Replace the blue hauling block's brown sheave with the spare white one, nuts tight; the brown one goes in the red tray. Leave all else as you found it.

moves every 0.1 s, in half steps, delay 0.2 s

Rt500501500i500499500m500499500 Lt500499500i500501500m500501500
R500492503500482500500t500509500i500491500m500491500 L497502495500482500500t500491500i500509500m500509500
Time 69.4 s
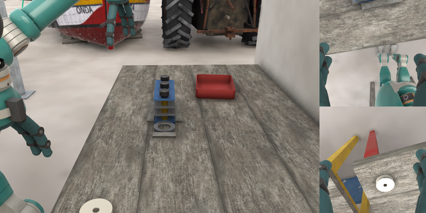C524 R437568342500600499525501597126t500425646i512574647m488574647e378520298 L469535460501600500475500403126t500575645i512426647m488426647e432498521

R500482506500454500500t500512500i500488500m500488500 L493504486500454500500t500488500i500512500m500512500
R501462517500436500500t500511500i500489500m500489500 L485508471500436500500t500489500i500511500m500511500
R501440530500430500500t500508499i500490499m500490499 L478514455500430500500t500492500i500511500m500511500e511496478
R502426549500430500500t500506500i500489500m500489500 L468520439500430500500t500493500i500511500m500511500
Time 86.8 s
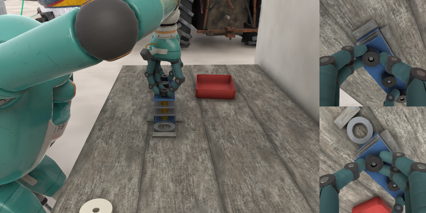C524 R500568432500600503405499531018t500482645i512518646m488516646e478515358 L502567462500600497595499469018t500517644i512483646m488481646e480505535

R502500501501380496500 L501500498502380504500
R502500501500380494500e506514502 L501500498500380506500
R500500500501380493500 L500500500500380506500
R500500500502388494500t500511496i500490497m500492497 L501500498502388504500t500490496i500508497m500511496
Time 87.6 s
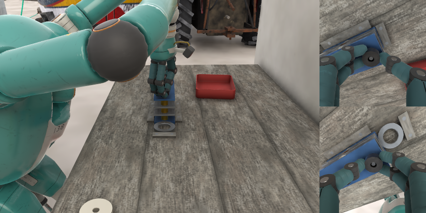C524 R499568432500600503454503411019t500481645i512518646m488516646e481522359 L502566463500600497546503589019t500518645i512483646m488481647e476498534

R501500498499614504500t500497500i500503500m500503500 L503500497498614496500t500502500i500497500m500496500
R500500500499618504500e493482496 L501502498498618496500m500497500
R501500498499618504500t500499500 L501500498498618496500t500501500i500498500e509518505
R500500497500616506500t500499500i500501500m500502500 L500500500498618496500t500502500i500498500
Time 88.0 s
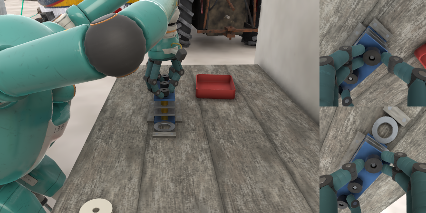C524 R500568432500600503405501470027t500478645i512522646m488520646e479518358 L502567462500600496595501530026t500521645i512479646m488477647e478502535

R498500499500616506500m500502500e491478498 L498498499500616494500t500502500
R500502500499616504500t500499501i500501500m500502500 L500502500500616494500t500502500
R500500500499616504500t500499501 L498500499498616496500i500499500
R498500499500618506500t500503500i500496500m500496500e490478499 L498500499498616496500t500497501i500503501m500504500e509520502
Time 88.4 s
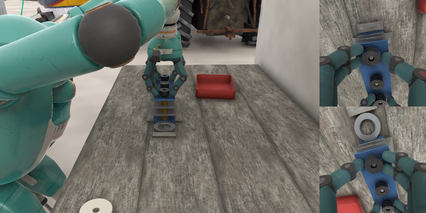C524 R500568431500600503410498544029t500477645i512523646m488522646e478514358 L502566462500600497590498456029t500523645i512477646m488476647e480506535

R498498499499618504500t500505500 L500500500498618496500i500504501m500505500
R497498500500610503500t500505500i500496500m500495500 L498500499498610496500t500496500i500505500m500505500
R498500499500572503500t500505500i500496500m500496500 L500500500500572497500t500495500i500505500m500505500
R500502497502524501500t500502499i500499500m500499500 L500500497500524497500t500495499i500504499m500503499
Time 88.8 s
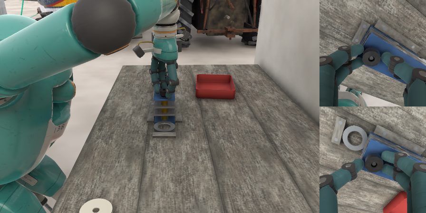C524 R499568431500600503484497599023t500480646i512520646m488519646e476510358 L502566462500600496516496401023t500521646i512480647m488480647e482511536

R501500498501460498500t500507497i500496498m500495498e500502500 L501500498500460500500t500490496i500508497m500507497e494486498
R503500500500408497500t500513495i500491497m500490496 L501500498502408504500t500485493i500512495m500512495
R502500501500384494500t500515494i500488496m500488496 L503500500500384506500t500485493i500512495m500513495
R502500501500380494500i500486495e508520499 L502500501500380506500t500487495i500511496m500512496e490478499
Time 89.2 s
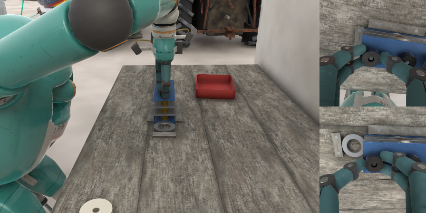C524 R500568431500600504464496593019t500482645i512519646m488517646e476511358 L502567462500600497536497407019t500518645i512483646m488481646e482509535

R502500501500380494500t500509497i500490497m500493498 L500498500502380504500t500487495i500512496m500513496
R500500500500380494500e509520502 L500498500502380504500t500488496i500510497m500512496
R500500500501380496500 L500498500502380504500t500486495i500512496m500513496
R500502500501380496500e507516501 L500498500499380504500t500486494m500514495e487476497
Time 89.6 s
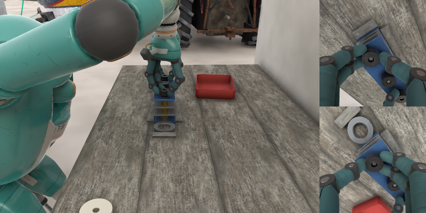C524 R500568432500600504405499531018t500482645i512519646m488517646e478516358 L502567462500600497595499469018t500517645i512483646m488481646e480505535

R500500500500378494500t500510496i500490497 L500500500499380504500
R500500500500380494500 L500500500502380504500
R500502500501380496500t500512495i500489496m500492497e506518502 L500500497502380504500e488474490
R501502498501388496500t500510496i500491497m500493498 L500500497502388504500t500490497i500510497m500511497
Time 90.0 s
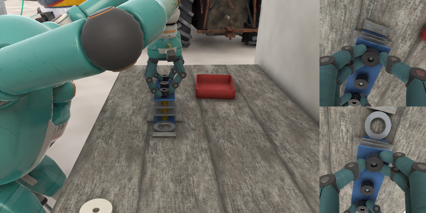C524 R500568432500600503411502455018t500482645i512518646m488516646e480520358 L502567463500600496589502545018t500517645i512483646m488481646e477500535

R501500498501434496500t500503499i500497499m500498499 L501498498500432503500t500496499i500503499m500504499
R503502500501488498500t500499500i500501500m500501500 L504500498499488502500t500501500i500499500m500499500
R503502500499548502500t500498500i500503500m500503500 L504500495498548499500t500502500i500498500m500498500
R503500497499594504500t500497500i500504500m500503500e493480496 L503500497498594496500t500502500i500497500m500496500e510516503
